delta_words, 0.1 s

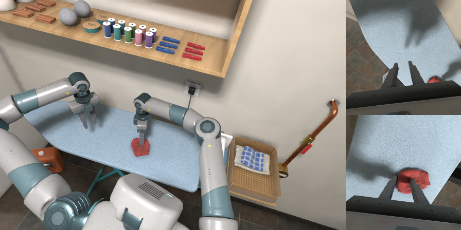R -62 934 693, 0 100 -9, 3 -9 -100, 47. L -325 835 694, 0 100 0, 71 0 70, 36. Base. Camera 1844, 8 72 69, 99 -11 0

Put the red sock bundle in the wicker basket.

R down 17 near 1 tipaway 0 L right 0 B500500500
